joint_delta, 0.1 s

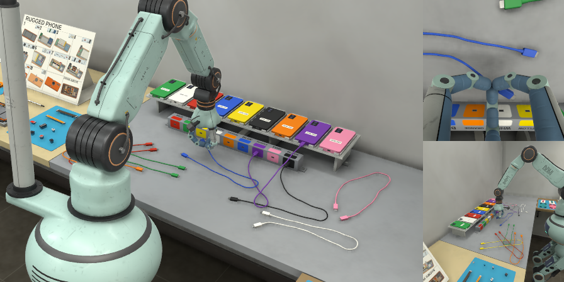R joints 0 38 103 1 32 -58, 481 0 39, -1 1 -100, 54 84 0, 3, tips 0 -12 131, 7 3 132, -8 2 132. Torso joints 283. Base. Camera -865 -771 1019, 74 41 -53, 48 -87 0

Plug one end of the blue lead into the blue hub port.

R534495501504509613497t500500499i494498497m505500497
